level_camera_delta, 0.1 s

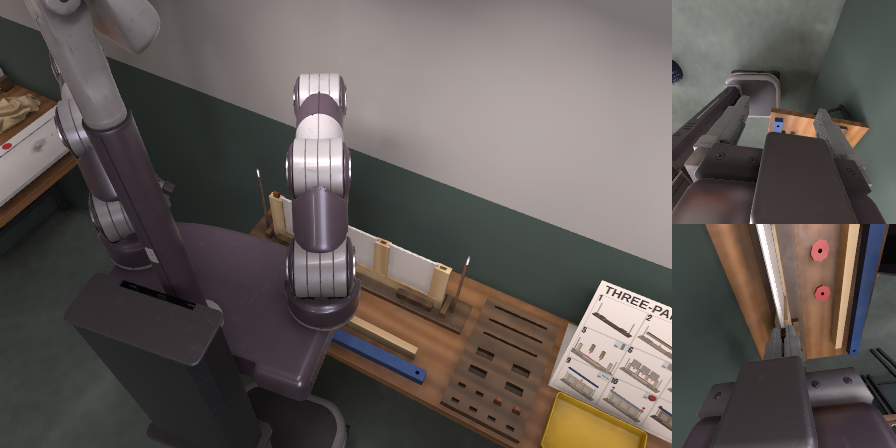R -38 1074 887, 0 100 1, -49 1 -87, 7. L -494 1073 891, 0 100 -1, 49 1 87, 94. Base. Camera 1276, -1 78 62, 100 2 0

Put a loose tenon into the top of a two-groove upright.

R500501501500500500514 L500500500
